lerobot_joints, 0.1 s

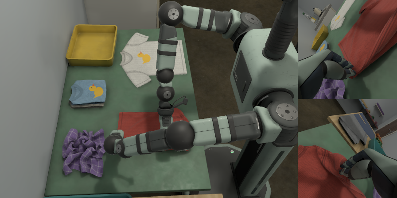R joints 109 5 36 109 -1 2 -83, 376 49 857, 1 0 -100, 1 100 0, 0, tips 13 33 105, 18 43 106, 4 41 106, -10 38 102. L joints 91 6 24 50 -18 -42 -83, 577 52 820, 1 -1 -100, 0 100 -1, 0, tips 13 -33 106, 18 -46 106, 5 -44 105, -11 -38 102. Torso joints 765. Base. Camera 480 678 1920, -2 -62 -79, -100 5 -1
{"right_j1.pos": 109.1, "right_j2.pos": 5.3, "right_j3.pos": 36.0, "right_j4.pos": 109.2, "right_j5.pos": -1.0, "right_j6.pos": 1.6, "right_j7.pos": -83.2, "right_grip.pos": 0, "right_thumb_x.pos": 13.1, "right_thumb_y.pos": 32.8, "right_thumb_z.pos": 105.0, "right_index_x.pos": 18.3, "right_index_y.pos": 43.1, "right_index_z.pos": 105.7, "right_middle_x.pos": 3.7, "right_middle_y.pos": 40.7, "right_middle_z.pos": 105.9, "right_ring_x.pos": -10.2, "right_ring_y.pos": 37.8, "right_ring_z.pos": 102.4, "left_j1.pos": 90.6, "left_j2.pos": 5.8, "left_j3.pos": 23.7, "left_j4.pos": 50.3, "left_j5.pos": -18.2, "left_j6.pos": -41.7, "left_j7.pos": -83.1, "left_grip.pos": 0, "left_thumb_x.pos": 13.2, "left_thumb_y.pos": -32.7, "left_thumb_z.pos": 105.5, "left_index_x.pos": 18.2, "left_index_y.pos": -45.7, "left_index_z.pos": 106.4, "left_middle_x.pos": 4.5, "left_middle_y.pos": -44.1, "left_middle_z.pos": 105.1, "left_ring_x.pos": -10.6, "left_ring_y.pos": -38.5, "left_ring_z.pos": 101.8, "t1.pos": 764.9, "forward.pos": 0.0, "left.pos": 0.0, "turn_left.pos": 0.0}

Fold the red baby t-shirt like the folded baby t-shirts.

{"right_j1.pos": 107.8, "right_j2.pos": 7.3, "right_j3.pos": 33.2, "right_j4.pos": 109.2, "right_j5.pos": -3.2, "right_j6.pos": 0.1, "right_j7.pos": -87.9, "right_grip.pos": 0, "right_thumb_x.pos": 17.2, "right_thumb_y.pos": 66.3, "right_thumb_z.pos": 86.4, "right_index_x.pos": 15.5, "right_index_y.pos": 24.5, "right_index_z.pos": 96.3, "right_middle_x.pos": 4.3, "right_middle_y.pos": 30.4, "right_middle_z.pos": 100.0, "right_ring_x.pos": -10.2, "right_ring_y.pos": 37.7, "right_ring_z.pos": 102.4, "left_j1.pos": 89.6, "left_j2.pos": 4.7, "left_j3.pos": 24.0, "left_j4.pos": 49.1, "left_j5.pos": -17.9, "left_j6.pos": -41.7, "left_j7.pos": -82.8, "left_grip.pos": 0, "left_thumb_x.pos": 16.9, "left_thumb_y.pos": -68.3, "left_thumb_z.pos": 85.7, "left_index_x.pos": 16.1, "left_index_y.pos": -24.3, "left_index_z.pos": 95.3, "left_middle_x.pos": 4.3, "left_middle_y.pos": -34.6, "left_middle_z.pos": 99.7, "left_ring_x.pos": -10.6, "left_ring_y.pos": -38.4, "left_ring_z.pos": 101.8, "t1.pos": 764.9, "forward.pos": -0.1, "left.pos": 0.0, "turn_left.pos": 0.0}
